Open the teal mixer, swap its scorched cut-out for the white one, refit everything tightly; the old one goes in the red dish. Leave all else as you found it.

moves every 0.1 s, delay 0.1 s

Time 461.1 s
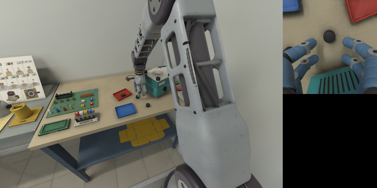C540 R498616396501600500468500595046t518469647i518531647m482531646r482469646e520495323 E481539

hold
R500506500t500502500i500498500m500498500r500502500
R500512500500500501500t500505500i500495500m500495500r500505500
R500515500i500495500
R500514500t500501500i500498500m500499500r500501500
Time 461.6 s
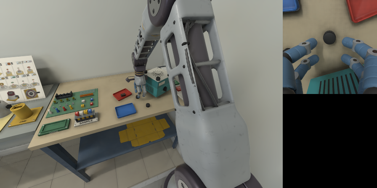C540 R498619396500600500468500595042t518471647i518529647m482529646r482470646e520496324 E481539

R500512500t500506499i500491498m500492499r500508499
R500507500t500501500i500499500m500499500r500501500
Rt500504499i500494499m500494499r500506499
Rt500499501i500503501m500502501r500498501
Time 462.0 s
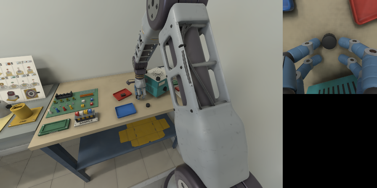C540 R498623396500600500468500595031t518476646i518523646m482524646r482476646e519498326 E481539

hold
hold
Rt500502500i500498500m500498500r500502500
Rt500506500i500494500m500494500r500506500
Ri500494500
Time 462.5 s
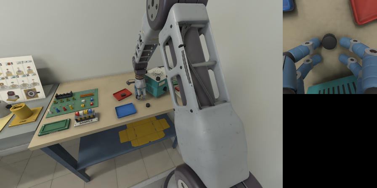C540 R498624396500600500468500595033t518475647i518525647m482525647r482475647e519498326 E481539

Rt500506500i500495500m500494500r500506500
Rt500501500i500499500m500494500r500506500
Rt500504498i500494498m500495498r500505498
R500501500t500511496i500484494m500487495r500513495
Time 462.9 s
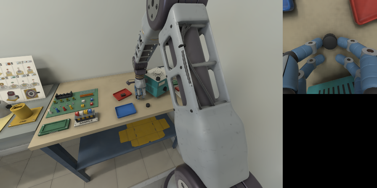C540 R498623396500600500468500595025t518480647i518521647m482517647r482482647e519498326 E481539

Rt500517493i500475490m500480491r500520491
Rt500518493i500474489m500482491r500518491
Rt500519493i500473489m500487494r500513494
R500499500
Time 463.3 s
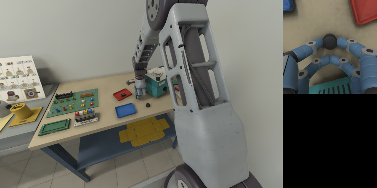C540 R498624396500600500468500595021t518482646i518519646m482505642r482494642e519498327 E481539

R500490500
R500478500t500518492
R500460500500499500500
R500447500500496500500
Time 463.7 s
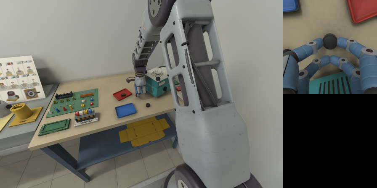C540 R498617395500600500468500595021t518482647i518519647m482505642r482494642e520496324 E481539

R500439500500481500500
R501440501500465500500
R503441505500453500500
R506445511500447500500
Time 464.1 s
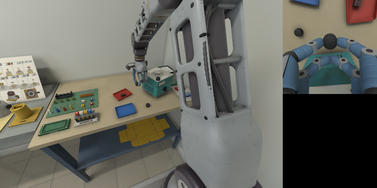C540 R499591396499600500437499577021t518482647i518519647m482505642r482494642e523488314 E481539

R514460525500446500500
R523477538500446499500
R528491547499446499500
R530497550500446500500
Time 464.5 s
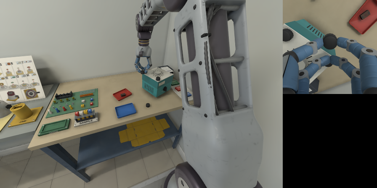C540 R508575410500600500400500498021t518482647i518519647m482505642r482494642e527492320 E481539

R531501552500445500500
R531501552501444500500
R528502549501444500500
R525500543501444500500
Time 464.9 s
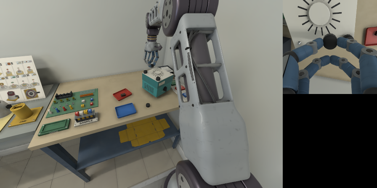C540 R519576430500600499426499433021t518482647i518519647m482505642r482494642e530503334 E481539

R517500530501453500500
R509500517501466500500
R504499507501481499500
R501500502500493499500
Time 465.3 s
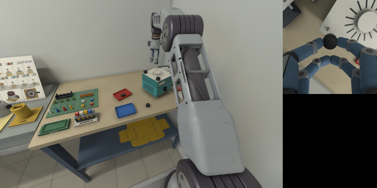C540 R526576441500600500478500402021t518482647i518519647m482505642r482494642e533517346 E481539

hold
hold
R505508499
R509515499
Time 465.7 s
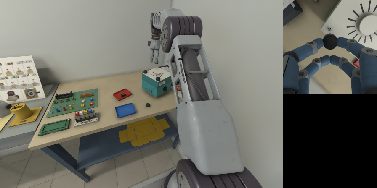C540 R526576441500600500481500402021t518482647i518519647m482505642r482494642e533518347 E481539

R508516500
R503513500
R501510500
R501507500
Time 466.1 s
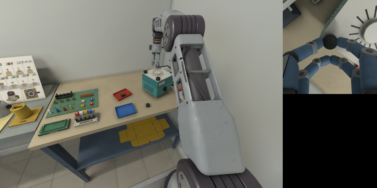C540 R529583441500600499481500402021t518482647i518519647m482505642r482494642e534517346 E481539

R500505500
R500504500
R500504500
R500503500
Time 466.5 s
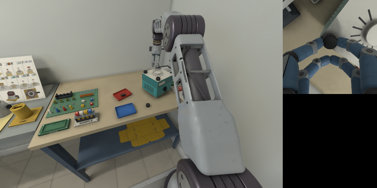C540 R529585441501600499481500402021t518482647i518519647m482505642r482494642e534517346 E481539

hold
R499502500
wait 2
R501501502501514501500
R502501505501530501500
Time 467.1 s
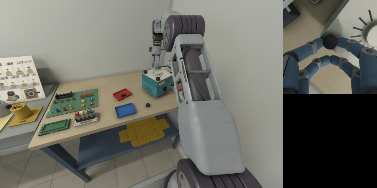C540 R529585441501600500478500402021t518482647i518519647m482505642r482494642e534517346 E481539

R503502506500545501500
R505502507500555500500
R507502506500559500500
R508501505500560500500
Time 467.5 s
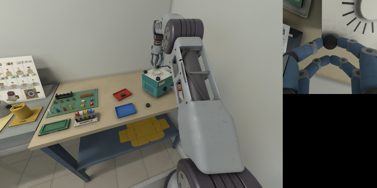C540 R531585443500600500421500439021t518482647i518519647m482505642r482494642e535520348 E481539

R509501503500560501500
R509502501500560500500
R509502498500560500500
R508501497500560500500
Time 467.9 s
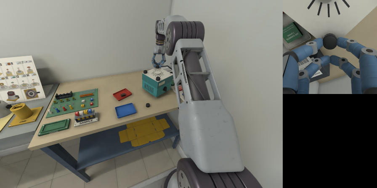C540 R535585444500600500403500522021t518482647i518519647m482505642r482494642e537521349 E481539

R507501495500560500500
R506502493500560500500
R504502492500559500500
R502501491500559500500
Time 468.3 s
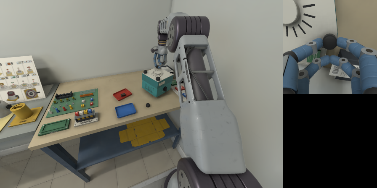C540 R537585441500600500456500590021t518482647i518519647m482505642r482494642e539518347 E481539

R500502490500560500500
R498502491500560500500
R496501491499560500500
R494502492499559500500
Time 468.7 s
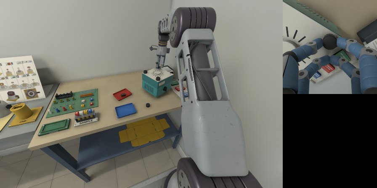C540 R537585438500600500541500591021t518482646i518519647m482505642r482494642e539513343 E481539

R493502494500559500500
R492501495500560500500
R491501497499560500500
R490500499499559500500
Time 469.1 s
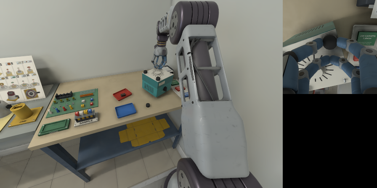C540 R534585435500600500597500526021t518482646i518519647m482505642r482494642e538510341 E481539

R490500501500559500500
R491499503500560500500
R492498505500560500500
R493498507500558500500
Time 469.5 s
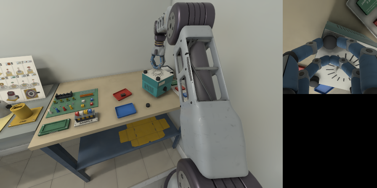C540 R531585436500600500581500442021t518482647i518519647m482505642r482494642e536511341 E481539

R495498507500549500500
R497498506500538500500
R498499503500522500500t500518493i500472487
hold
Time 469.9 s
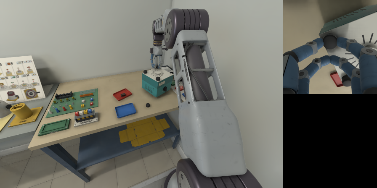C540 R529585438500600500529500404021t518482646i518519647m482505642r482494642e535514344 E481539

hold
hold
Rt500509497i500485495m500494497r500506497
R500498499500496500500t500500499i500499500m500499500r500501500
R501499497500483500500t500499500i500501500m500501500r500499500
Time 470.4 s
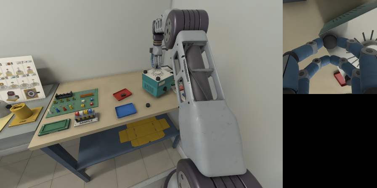C540 R529585438500600500527500404022t518481647i518520647m482506643r482494643e535514344 E481539

R502499495500469500500
R504500494500456500500t500499500i500500499m500501500r500499500
R506500493500446500500i500500499
R508500495500441501500t500495499i500504499m500505500r500495500
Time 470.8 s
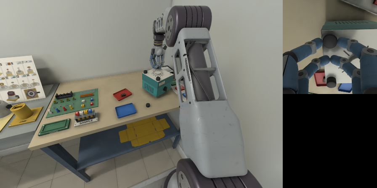C540 R530585436500600500570500429025t518480647i518521647m482507643r482492643e535512342 E481539

R509500496500441501500t500495500i500506500m500512502r500488502
R509501498501441500500t500497500i500504500m500513503r500487503
R509500500501440500500i500500501m500511503r500490503
R509501503500440500500t500501500i500498500r500494502
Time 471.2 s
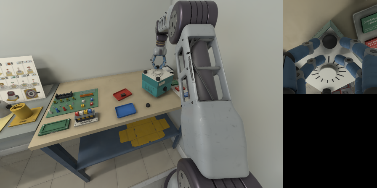C540 R534585435500600500600500509034t518475647i518526647m482519645r482481645e537510340 E481539

R508501504500441500500m500504501
R507500505500441500500
R506500507500441500500r500498500
R504501509500441500500
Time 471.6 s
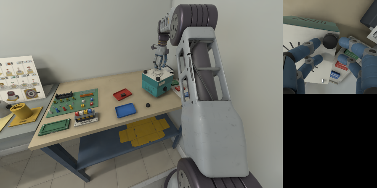C540 R537585437500600500556500583032t518476647i518524647m482523647r482477647e538512342 E481539

R502500510501440500500r500499500
R500500509501440500500
R498500509500441500500
R495501508500441500500
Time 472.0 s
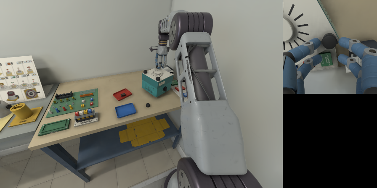C540 R538585441500600500472500596032t518476647i518524647m482524647r482476646e539516345 E481539

R494502508500441500500
R493499506501441500500
R492501504500440500500
R491499502500440500500
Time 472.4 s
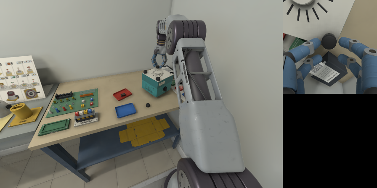C540 R535585443499600500408500540032t518476647i518524647m482524647r482476646e538521348 E481539

R491501501500441500500
R491500498501441500500
R491501496501441500500
R492500494500441500500
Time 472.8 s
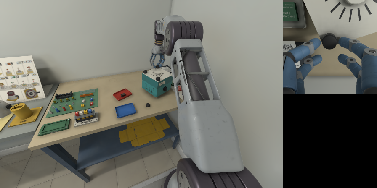C540 R531585443500600500411500454032t518476647i518524647m482524647r482476646e536521349 E481539

R494500493500442500500
R496500493500450500500
R498500495500462500500
R499500497500479500500
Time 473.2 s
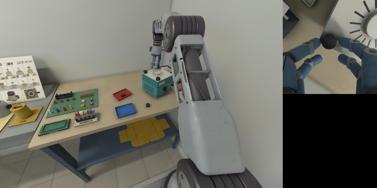C540 R529586441500600500469500405032t518476647i518524647m482524647r482476646e535518346 E481539

hold
R500500500500499500500
hold
hold
R501500500500501500500t500502500i500498500m500498500r500502500
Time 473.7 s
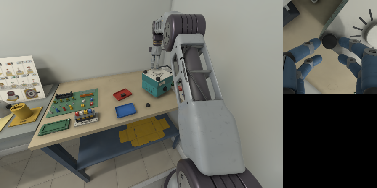C540 R529585440500600500481500402032t518476647i518524647m482524647r482476647e534517346 E481539

R501500500500502500500t500505500i500495500m500495500r500505500
R500500500500503500500t500505500i500495500
R500500501500505500500t500505500i500495500m500495500r500505500
R501500503500516500500t500500499i500499500m500495500r500505500
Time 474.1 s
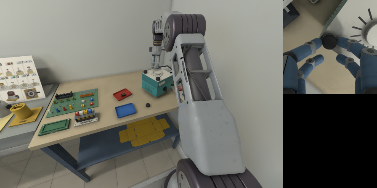C540 R529585440500600500478500403025t518479647i518521647m482520647r482480647e535517346 E481539

R502501504500530500500t500502499i500498499m500498500r500502500
R504501506500544500500t500508497i500488496m500492497r500508497
R506500507500553500500t500515495i500480492m500484493r500516493
R507500506500558500500t500519493i500474489m500478490r500521490
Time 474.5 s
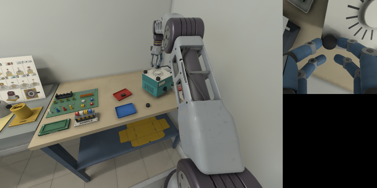C540 R530586443500600500433500426023t518481646i518520647m482513645r482487645e535519347 E481539

R508500504500559500500m500485493
R509500502500559500500t501518493i500473489m500488495
R509500500500559500500
R509500498500559500500
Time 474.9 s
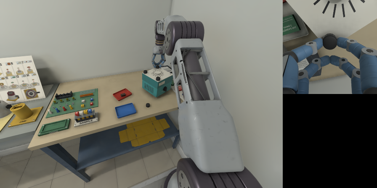C540 R534586444500600500400500503021t518482646i518519646m482505642r482494642e537521349 E481539

R508500497500559500500
R507500495500560500500
R506501493500560500500
R504501492500559500500
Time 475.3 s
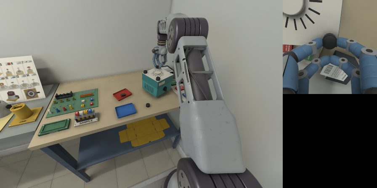C540 R537585442500600500439500579021t519481647i518519647m482505642r482494642e538519347 E481539

R503500491500559501500
R501501491500559501500
R499501491500559500500
R496500492499559500500
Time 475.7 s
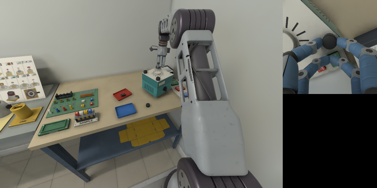C540 R538586438500600500522500598021t519481647i518519647m482505642r482494642e539514344 E481539

R495500492499559500500
R493501494500560500500
R492501495500560500500
R491501497500559500500
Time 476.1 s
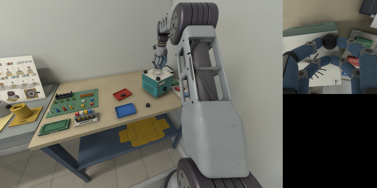C540 R535586435500600500589500545021t519481647i518519647m482505642r482494642e538511341 E481539

R491500499500559500500
R491500501500559500500
R492501503499559500500
R493501505499559500500
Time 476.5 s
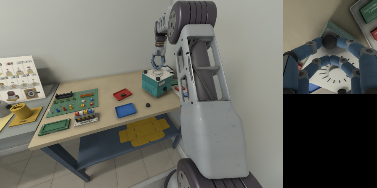C540 R532586435500600500592500461021t519481647i518519647m482505642r482494642e536510340 E481539

R494501506500558500500
R496501506500550500500
R498500505500539500500
R499500503500522500500
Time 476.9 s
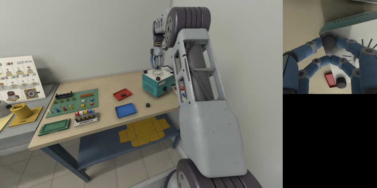C540 R529586438500600500538500407021t519481647i518518647m482505642r482494642e535513343 E481539

R500501501
Rt499519492i501474489m500489494
Ri501474488
Rt500514495i501480492m500492496r500509496
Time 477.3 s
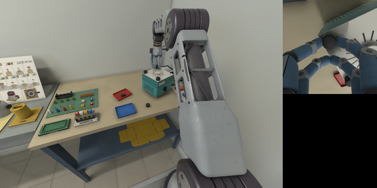C540 R529586438500600500526500403021t518481647i518518647m482505642r482494642e535514344 E481539

Rt501505499i500493498m500497499r500503499
R500500499500496500500t501500500i500500501m500501500r500499500
R501500498500484500500t500499500i500501500
R502501496500470500500m500501500
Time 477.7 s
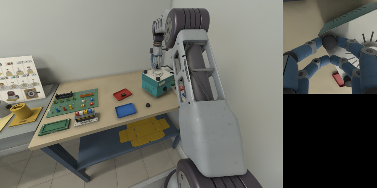C540 R529586438500600500531500405024t519479647i518520647m482506643r482493643e535514343 E481539

R504501494500456500500t500500499i500500499r500499500
R506500494500446500500t500498499i500502499m500503500r500497500
R508499495500442500500t500495499i500505499m500509501r500491501
R508500496500441500500t500495500i500505500m500513503r500488503
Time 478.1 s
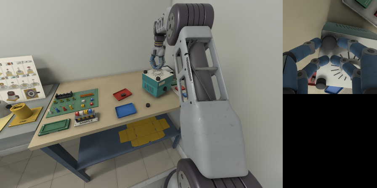C540 R531586436500600500584500446028t519477647i518522646m482508643r482490642e535511341 E481539

R509500498500440500500t500498500i500502500m500512503r500489503
R509500500500440500500t500501500m500509502r500492502
R509499503500441500500t500502500i500499500m500505501r500495501
R508499504500441500500r500497501
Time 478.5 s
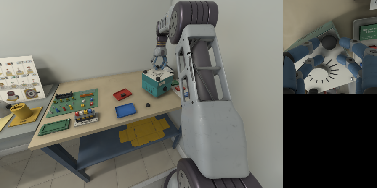C540 R535586435500600500595500531034t519475646i518525646m482522646r482478645e537510341 E481539

R507500506500441500500
R506501507500441500500
R504501509500440500500
R502500509500440500500
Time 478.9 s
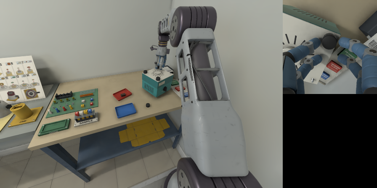C540 R538586438500600500537500593032t519476646i518524646m482523646r482476646e539513343 E481539

R499500509500441500500
R498500509500441500500
R496500508500441500500
R494501507500441500500
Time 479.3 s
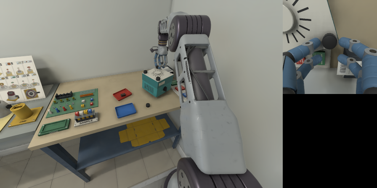C540 R538586442500600500452500588032t519476646i518524646m482523646r482476646e539518346 E481539

R492499506501440500500
R492500505500440500500
R491500502500441500500
R491501501500441500500
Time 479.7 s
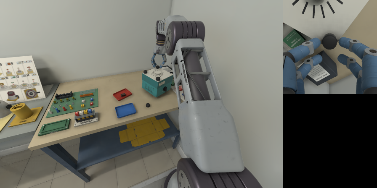C540 R534586444500600500402500518032t519476646i518524646m482523646r482476646e537521349 E481539

R491499498501441500500
R492500496500441500500
R493499494500441500500
R494501493500442500500
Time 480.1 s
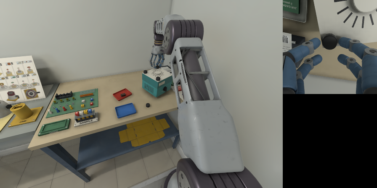C540 R531586443500600500423500436032t519476646i518524646m482523646r482476646e536520348 E481539

R496500493500450500500
R497500495500462500500
R499499497500479500500
hold
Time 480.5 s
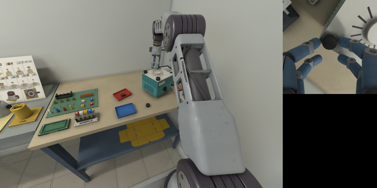C540 R529586440500600500478500402032t519476646i518524646m482523646r482476646e535517346 E481539

R500501500500499500500
hold
Rt500502500i500499500m500499500r500501500
R500500500500501500500t500505500i500495500m500496500r500504500
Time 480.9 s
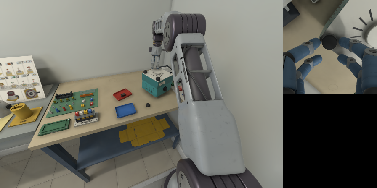C540 R529586440500600500481500402032t519476646i518524646m482523646r482476646e535517346 E481539

R501500501500502500500i500492500r500508500
R501500501500502500500t500505500i500496500m500496500r500504500
R500500501500505500500t500499500i500501500m500496500r500504500
R501500502500516500500t500499500m500496501r500504501
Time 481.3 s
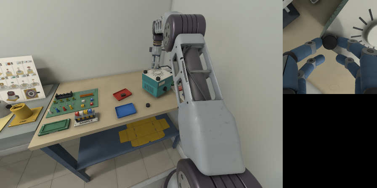C540 R529586441500600500478500402025t519480647i518521647m482519646r482482646e535517346 E481539

R502500504500530500500m500496501
R504500506500544500500t500508498i500489497m500493497r500507497
R505500507500554500500t500516495i500479493m500484493r500516492
R507500506500558500500t500520492i500473489m500479489r500521489
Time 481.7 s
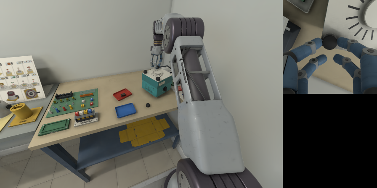C540 R530586442500600500433500426023t519481647i518520646m482512645r482488645e535519347 E481539

R508500504500559500500m500485492r500516492
R509501502500559500500i500473489m500488494
R509501501500559500500
R509500499500559500500
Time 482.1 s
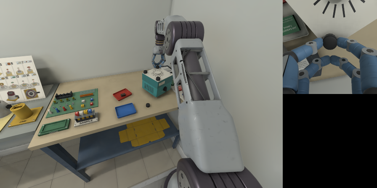C540 R534586444500600500400500503021t519482646i518519646m482506642r482495642e537521349 E481539

R508500497500559500500
R507501495500559500500
R506501493500559500500
R505501492500560500500
